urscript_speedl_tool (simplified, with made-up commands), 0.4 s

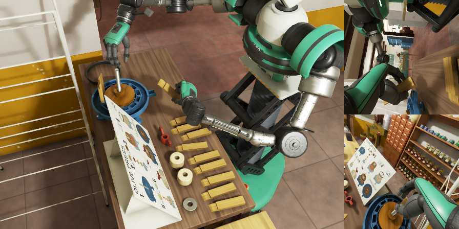R -168 737 927, 10 97 -21, -63 -10 -77, 23, tips 15 28 124, 24 66 126, 6 66 125, -10 40 66, -22 39 59. L 40 876 897, -58 62 53, -45 30 -84, 24, tips 15 -26 125, 24 -65 125, 6 -65 125, -11 -43 55, -22 -42 51. Base. Camera 1018, 2 74 67, 100 -2 0

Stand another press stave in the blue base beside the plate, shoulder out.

right: speedl(in_tool([0.109, -0.047, 0.002, 0.09, 0.23, -1.16]), a=5)
right: rq_move(194)
right: set_thumb([0.000, 0.000, 0.000])
right: set_index([0.000, 0.000, 0.000])
right: set_middle([0.000, 0.000, 0.000])
right: set_ring([0.000, 0.000, 0.000])
right: set_little([0.000, 0.000, 0.000])
left: speedl(in_tool([-0.055, 0.026, -0.028, 0.34, -0.37, 0.37]), a=5)
left: rq_move(232)
left: set_thumb([0.000, 0.000, 0.000])
left: set_index([0.000, 0.000, 0.000])
left: set_middle([0.000, 0.000, 0.000])
left: set_ring([0.000, 0.000, 0.000])
left: set_little([0.000, 0.000, 0.000])
set_base([0.000, 0.000, 0.000])
